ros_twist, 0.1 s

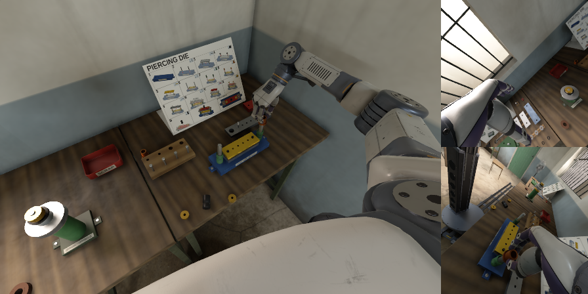R 528 -391 999, -3 0 -100, -18 98 1, 16, tips 15 30 124, 24 62 125, 6 61 125, -10 43 56, -22 42 51. L 358 514 1380, 0 0 -100, -100 0 0, 96, tips 15 12 123, 21 -106 124, 4 -106 125, -13 -107 122, -28 -104 102. Base. Head -24 53. Camera 117 -30 1513, 55 -24 -80, -41 -91 0

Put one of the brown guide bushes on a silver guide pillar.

right_twist: {linear: {x: -0.002, y: 0.006, z: -0.072}, angular: {x: 0.00, y: 0.00, z: 0.00}}
right_gripper: {position: 0.001}
right_thumb: {thumb_x: 0.000, thumb_y: 0.000, thumb_z: 0.000}
right_index: {index_x: 0.000, index_y: 0.000, index_z: 0.000}
right_middle: {middle_x: 0.000, middle_y: 0.000, middle_z: 0.000}
right_ring: {ring_x: 0.000, ring_y: 0.000, ring_z: 0.000}
right_little: {little_x: 0.000, little_y: 0.000, little_z: 0.000}
left_twist: {linear: {x: 0.000, y: 0.000, z: 0.000}, angular: {x: 0.00, y: 0.00, z: 0.00}}
left_gripper: {position: 0.096}
left_thumb: {thumb_x: 0.000, thumb_y: 0.000, thumb_z: 0.000}
left_index: {index_x: 0.000, index_y: 0.000, index_z: 0.000}
left_middle: {middle_x: 0.000, middle_y: 0.000, middle_z: 0.000}
left_ring: {ring_x: 0.000, ring_y: 0.000, ring_z: 0.000}
left_little: {little_x: 0.000, little_y: 0.000, little_z: 0.000}
cmd_vel: {linear: {x: 0.000, y: 0.000}, angular: {z: 0.00}}
head: {pan: 0.00, tilt: 0.00}
